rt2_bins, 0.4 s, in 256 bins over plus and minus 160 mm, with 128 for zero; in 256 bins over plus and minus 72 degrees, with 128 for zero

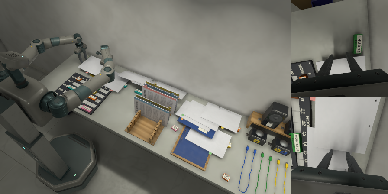R 757 -84 60, 0 -2 -100, 100 -4 0, 54. L 769 237 56, 0 1 -100, 100 -4 0, 54. Base. Camera -316 -1044 1387, 56 29 -77, 48 -88 2

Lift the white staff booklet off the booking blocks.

0 125 132 128 128 128 128 148 125 131 128 128 128 128 148 128 128 128
